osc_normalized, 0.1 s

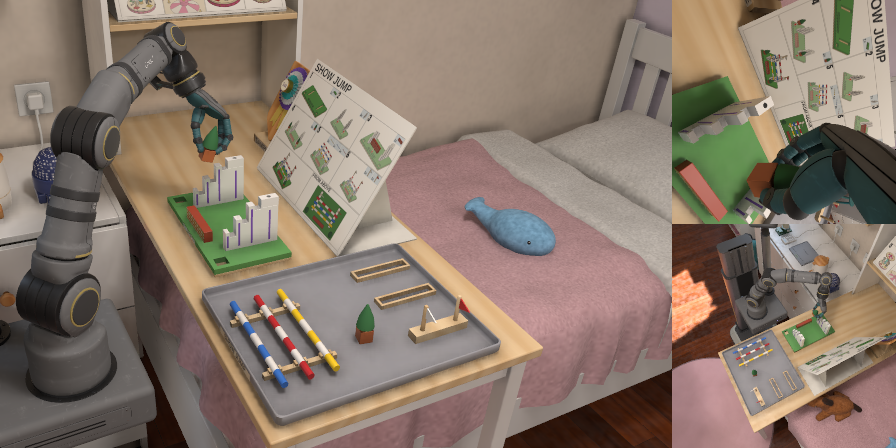R 402 231 178, -24 -43 -87, 97 -5 -24, 19, tips 13 22 104, 20 53 105, 6 54 105. Base. Camera -56 -993 796, 46 73 -52, 87 -49 7

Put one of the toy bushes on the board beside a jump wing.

[-0.038, 0.106, -0.095, 0.021, -0.049, 0.002, 0.89, 0.000, 0.000, 0.000, 0.000, 0.000, 0.000, 0.000, 0.000, 0.000, 0.000, 0.000, 0.000]
